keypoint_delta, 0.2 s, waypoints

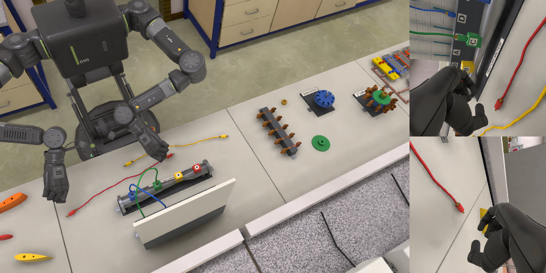R -464 1056 360, -47 81 -36, 56 -5 -83, 10, tips 17 29 106, 18 65 108, 6 43 74, -10 40 66, -21 39 60. L -89 1056 554, 57 80 19, -38 6 92, 9, tips 18 -29 106, 18 -64 108, 6 -43 74, -10 -40 66, -21 -39 60. Base. Camera 1120, 6 86 51, 100 -7 0

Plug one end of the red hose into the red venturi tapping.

R501510503494494493490495500t500500500i500500500m500501500r500500500l500500500 L496509500506493508508494499t500500500i500500500m500499500r499500500l500500500 B500500500
